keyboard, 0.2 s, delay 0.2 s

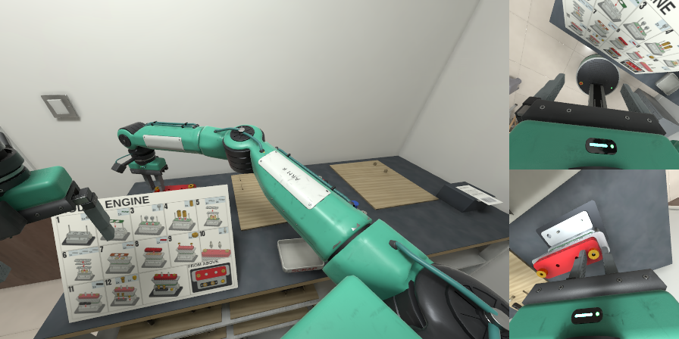R -372 413 506, 0 100 0, -99 0 12, 30. L -293 240 146, 0 100 0, 85 0 53, 110. Base. Head -32 33. Camera 557, 0 55 84, 100 0 0

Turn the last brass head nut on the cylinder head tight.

R> a1 w1 q8
